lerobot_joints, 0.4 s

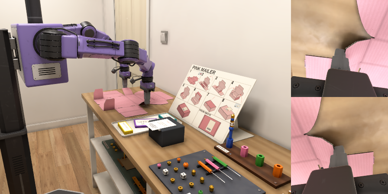R joints 85 13 70 61 -61 -82 77, 589 -76 41, 0 -1 -100, -11 -99 1, 0. L joints 103 -7 -18 56 41 -59 -5, 628 280 41, 1 1 -100, -11 -99 -1, 0. Torso joints 786. Base. Camera -116 -1159 474, 51 80 -30, 84 -54 0
{"right_j1.pos": 84.9, "right_j2.pos": 13.2, "right_j3.pos": 69.9, "right_j4.pos": 61.0, "right_j5.pos": -60.7, "right_j6.pos": -82.1, "right_j7.pos": 77.3, "right_grip.pos": 0, "left_j1.pos": 103.3, "left_j2.pos": -6.6, "left_j3.pos": -18.2, "left_j4.pos": 56.2, "left_j5.pos": 40.6, "left_j6.pos": -58.7, "left_j7.pos": -4.7, "left_grip.pos": 0, "t1.pos": 786.0, "forward.pos": 0.0, "left.pos": 0.0, "turn_left.pos": 0.0}

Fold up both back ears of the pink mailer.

{"right_j1.pos": 87.0, "right_j2.pos": 6.6, "right_j3.pos": 70.3, "right_j4.pos": 56.0, "right_j5.pos": -56.4, "right_j6.pos": -85.3, "right_j7.pos": 79.5, "right_grip.pos": 0, "left_j1.pos": 108.7, "left_j2.pos": -11.6, "left_j3.pos": -16.6, "left_j4.pos": 61.6, "left_j5.pos": 41.2, "left_j6.pos": -59.3, "left_j7.pos": -1.5, "left_grip.pos": 0, "t1.pos": 785.5, "forward.pos": 0.1, "left.pos": 0.0, "turn_left.pos": 0.0}
